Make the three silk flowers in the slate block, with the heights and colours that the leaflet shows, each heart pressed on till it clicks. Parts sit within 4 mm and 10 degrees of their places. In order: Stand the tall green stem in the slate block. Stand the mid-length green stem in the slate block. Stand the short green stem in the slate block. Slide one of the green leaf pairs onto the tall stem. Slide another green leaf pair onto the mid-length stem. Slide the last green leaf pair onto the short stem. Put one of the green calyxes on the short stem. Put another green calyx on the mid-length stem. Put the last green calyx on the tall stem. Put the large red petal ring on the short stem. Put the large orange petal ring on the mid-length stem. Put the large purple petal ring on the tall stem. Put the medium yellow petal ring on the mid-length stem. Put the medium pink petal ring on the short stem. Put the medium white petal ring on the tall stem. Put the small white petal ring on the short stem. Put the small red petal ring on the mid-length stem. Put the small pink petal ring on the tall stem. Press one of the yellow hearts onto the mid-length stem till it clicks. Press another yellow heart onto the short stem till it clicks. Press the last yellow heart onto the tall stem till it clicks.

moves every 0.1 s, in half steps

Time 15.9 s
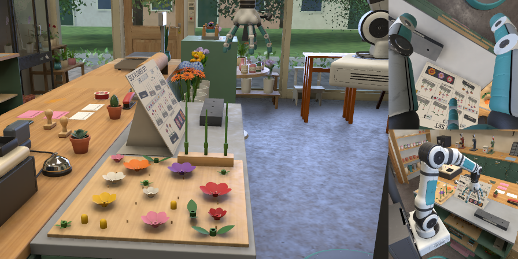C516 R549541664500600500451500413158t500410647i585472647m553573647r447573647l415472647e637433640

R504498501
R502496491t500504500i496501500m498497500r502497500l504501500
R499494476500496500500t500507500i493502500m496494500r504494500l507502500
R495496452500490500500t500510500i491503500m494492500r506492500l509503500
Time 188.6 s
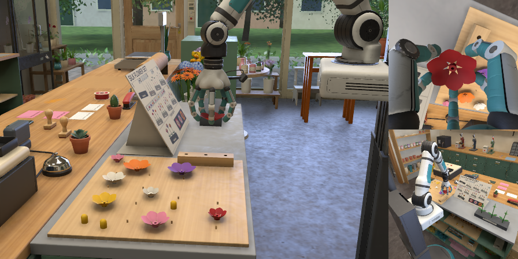C516 R514583574499600499433499426071t500456646i541486646m525535647r475535646l458487647e581445586

R502466628501536498500
R501466629503536500500
R502466631503538500500
R502468631503538500500
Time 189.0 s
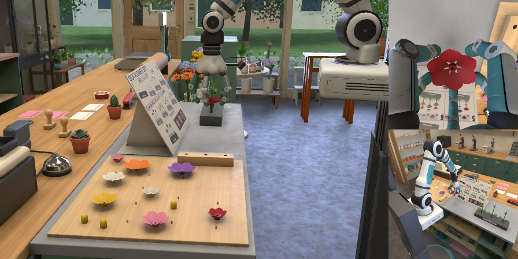C516 R514576602500600499415500447071t500456646i541486646m525535647r475535646l458487647e586441598

R502468631501536498500
R501468629500536500500
R501468629502536501500
R502468631503534500500
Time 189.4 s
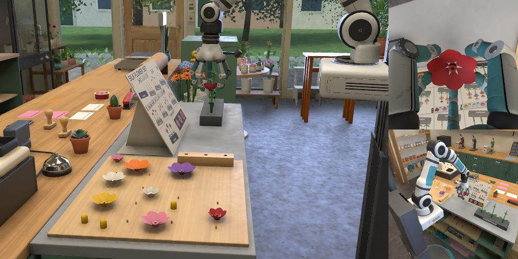C516 R514570626500600499405499469071t500456646i541486646m525535647r475535646l458487647e589440608

R502468631503532500500
R502472631501530498500
R501472629500528500500
R499472631502526501500
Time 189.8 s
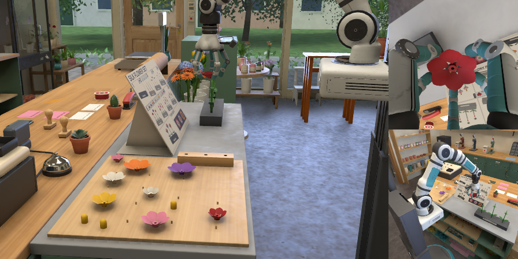C516 R514563658500600499400500494071t500456646i541486646m525535647r475535646l458487647e589442618

R502474631503522500500
R503478623503518500500
R503482611502516501500
R501490581502510501500
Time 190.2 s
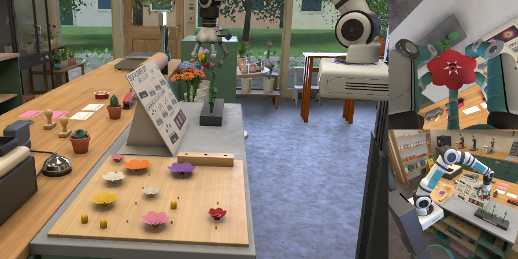C516 R514559681500600500400500506071t500456646i541486646m525535647r475535646l458487647e587447629

R501498550500506500500
R502500523
hold
R501498498503500500500
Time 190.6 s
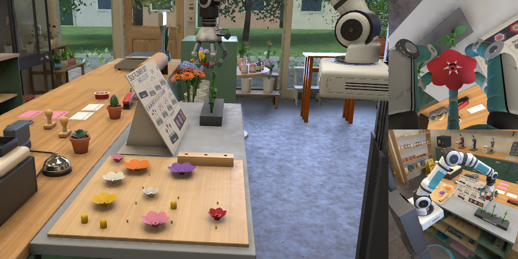C516 R514559688500600499400500509071t500456646i541486646m525535647r475535646l458487647e586450632

hold
hold
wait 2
R504498498
R503498497
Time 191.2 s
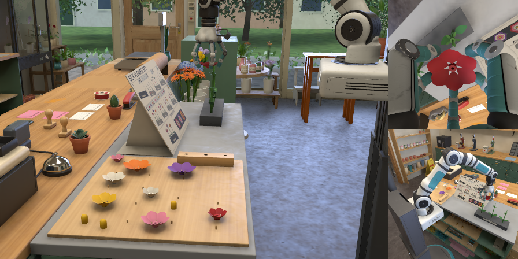C516 R514559688500600500400500509071t500456646i541486646m525535647r475535646l458487647e586450632

hold
hold
hold
R509506495
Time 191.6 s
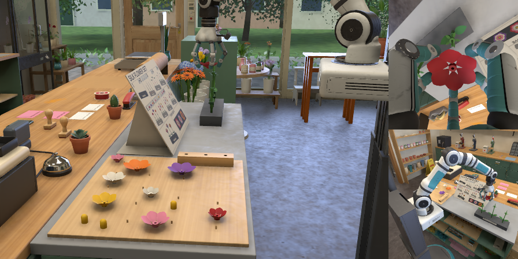C516 R514559687500600500400500509071t500456646i541486646m525535647r475535646l458487647e586450632

R516514490
R519520490
R516524490
R515528491
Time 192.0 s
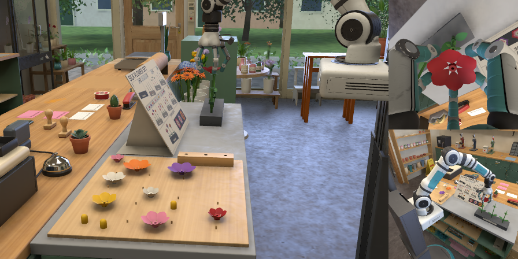C516 R517564685500600500400500509071t500456646i541486646m525535647r475535646l458487647e587449631

R511530493
R508526496
R504518498
R503514500
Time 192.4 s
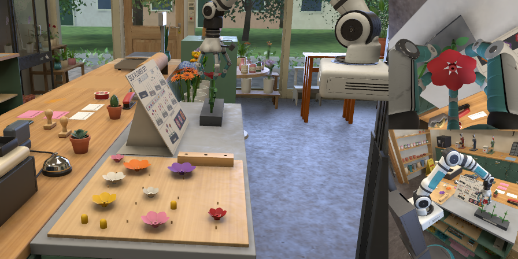C516 R518570685500600500400500509071t500456646i541486646m525535647r475535646l458487647e586450632

R501514498
R501516498
R503520500
R503524500
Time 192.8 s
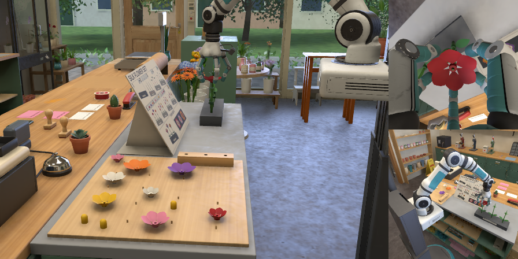C516 R518574684500600500400500509071t500456646i541486646m525535647r475535646l458487647e584452633

R503524500
R503520500
R503514500
R501508498
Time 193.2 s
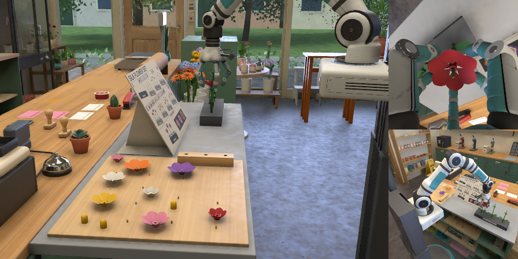C516 R518578685500600500400500509071t500456646i541486646m525535647r475535646l458487647e583453635

hold
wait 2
Rt500496500i504499500m502503500r497503500l497499500
Rt500493500i507498500m504506500r495506500l493498500
Rt500492500i508498500m505507500r495506500l493497500
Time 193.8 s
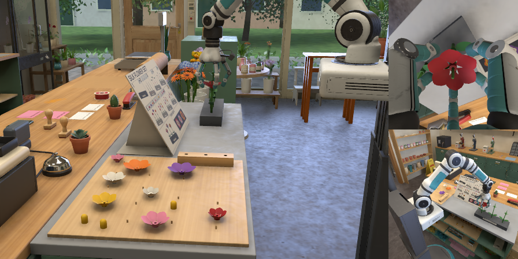C516 R518579684500600500400500509077t500453646i544486647m527537647r473538646l456486647e582454635

Rt500495500
hold
hold
hold
hold
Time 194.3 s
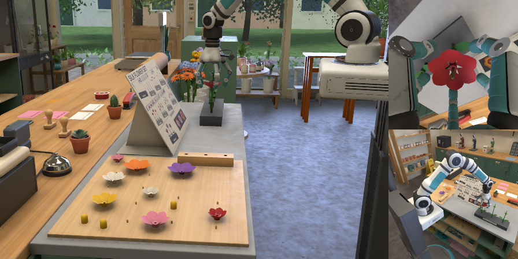C516 R518579684500600500400500509088t500448646i549484646m531542647r470542646l451484647e582454635

R503478500
R503456500
R501446498
R502446491500498500500
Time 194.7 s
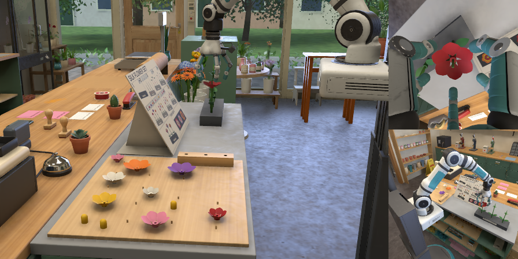C516 R518570684500600500400500509088t500448646i549484646m531542647r470542646l451484647e585451633

R497454466500494500500
R492462437500490500500
R485468408500486500500
R481474387500480500500
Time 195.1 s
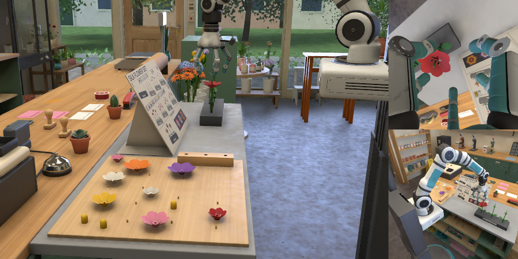C516 R516562669500600501400500500088t500448646i549484646m531542647r470542646l451484647e588445625

R480480376500474500500
R479486374498472499500
R477492376497470500500
R476498377497468500500
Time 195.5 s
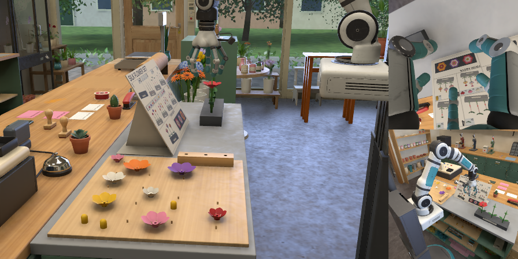C516 R510560641500600501402500478088t500448646i549484646m531542647r470542646l451484647e590441613

R474500376499464502500
R473502378500462500500
R472504379498462499500
R469508379497462500500
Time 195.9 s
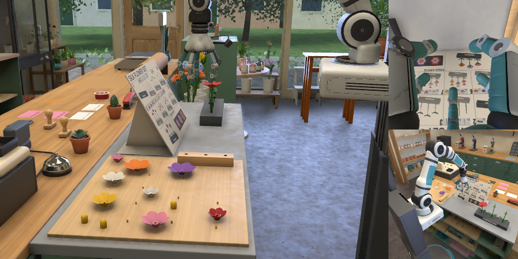C516 R504561614500600501412501452088t500448646i549484646m531542647r470542646l451484647e588441604

R469514379497460500500
R468516381499460502500
R464520383499460502500
R463522384497460500500
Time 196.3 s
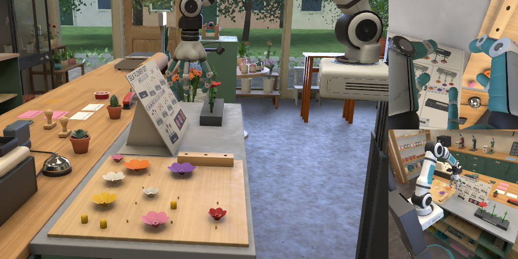C516 R496565588500600501431501428088t500448646i549484646m531542647r470542646l451484647e581444595

R458528386497460500500
R456534389499460502500
R452540394499462502500
R448544399499466502500
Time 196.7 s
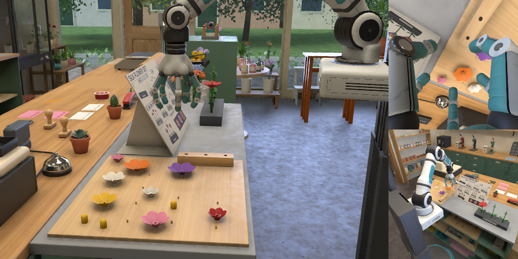C516 R485574564500600501455501411088t500448646i549484646m531542647r470542646l451484647e571454585

R443554405499468502500
R439562414499468502500
R434572426499470502500
R430578440499474502500
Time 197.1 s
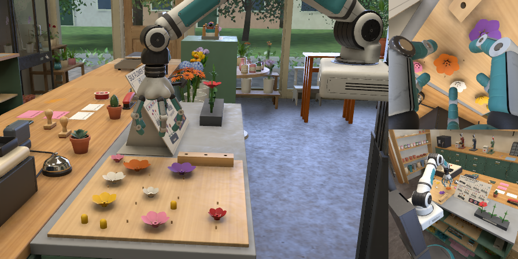C516 R471588545501600501476501403088t500448646i549484646m531542647r470542646l451484647e558473574

R432582460499480502500
R438578478499484502500
R454560491497490503500
R470538502497494503500
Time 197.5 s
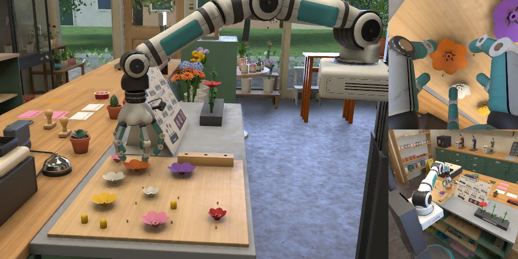C516 R459603540501600500487501401088t500448646i549484646m531542647r470542646l451484647e548498570

R486516504
hold
hold
hold
hold
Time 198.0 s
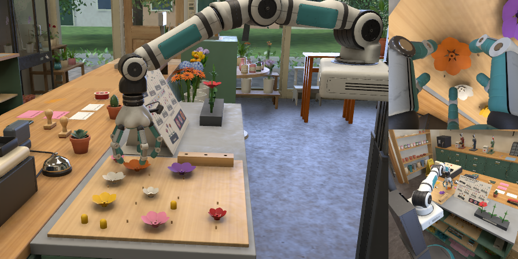C516 R458605540500600500488500401088t500448646i549484646m531542647r470542646l451484647e548502570

R502498504
R502496507
hold
hold
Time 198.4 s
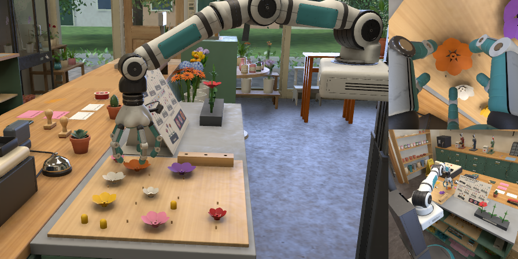C516 R458605541500600500488500401088t500448646i549484646m531542647r470542646l451484647e548502571

hold
R506504502
R506510505
R508514506500502500500
R506518505
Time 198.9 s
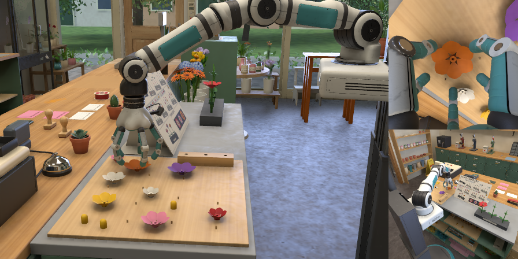C516 R458607542500600500487500401088t500448646i549484646m531542647r470542646l451484647e547502571

R505524504
R503528503
R503526503
R504520501
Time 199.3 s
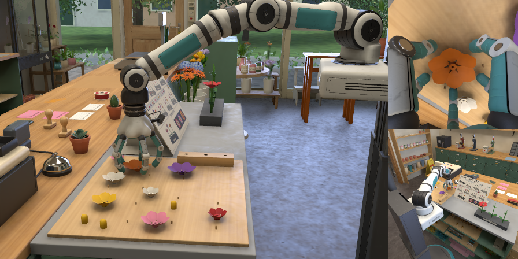C516 R459613542500600500487500401088t500448646i549484646m531542647r470542646l451484647e547506571

R503508500
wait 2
R503498503
hold
Rt500503500i497501500m498497500r502498500l503501500
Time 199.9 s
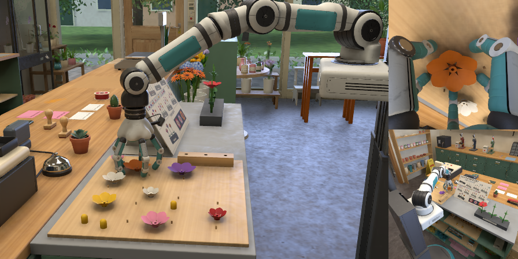C516 R459615542500600500487500401088t500448646i549484646m531542646r470542646l451484647e547508570

Rt500505500i495501500m497496500r503496500l505502500
hold
Rt500505500i495501500m497496500r503496500l505502500
Rt500504500i496501500m497496500r503496500l505502500
